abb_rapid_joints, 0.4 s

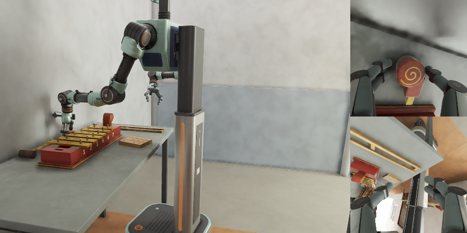R joints -10 55 100 95 -101 141, 302 -342 942, -35 59 -73, -69 -68 -23, 66, tips 0 -42 145, 12 41 146, -12 41 146. L joints 22 0 67 9 -78 115, 577 197 791, 19 -16 -97, 41 -88 22, 67, tips 0 43 146, 12 -42 146, -12 -42 147. Torso joints 792. Base. Camera -616 1338 1222, 40 -90 -20, -91 -41 2
T_ROB_R: MoveAbsJ [-10.4,55.4,100.3,94.7,-101.2,141.5], vmax, fine, tool0;
T_ROB_R: g_MoveTo 66.2;
T_ROB_R: Set_thumb [0.0,-42.3,145.5];
T_ROB_R: Set_index [11.5,40.7,146.5];
T_ROB_R: Set_middle [-11.5,41.2,146.3];
T_ROB_L: MoveAbsJ [21.7,-0.3,67.3,9.1,-78.2,114.8], vmax, fine, tool0;
T_ROB_L: g_MoveTo 67.4;
T_ROB_L: Set_thumb [0.0,42.5,145.5];
T_ROB_L: Set_index [11.5,-42.0,146.1];
T_ROB_L: Set_middle [-11.5,-41.8,146.7];
Set_torso [791.5];
Set_base [0.0,0.0,0.0];

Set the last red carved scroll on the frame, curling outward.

T_ROB_R: g_MoveTo 66.7;
T_ROB_R: Set_thumb [0.0,-42.8,145.8];
T_ROB_R: Set_index [11.5,41.2,146.5];
T_ROB_R: Set_middle [-11.5,41.4,146.3];
T_ROB_L: MoveAbsJ [21.6,-0.3,67.4,9.0,-78.2,114.8], vmax, fine, tool0;
T_ROB_L: g_MoveTo 57.2;
T_ROB_L: Set_thumb [0.0,38.0,145.5];
T_ROB_L: Set_index [11.5,-37.5,146.1];
T_ROB_L: Set_middle [-11.5,-37.3,146.7];
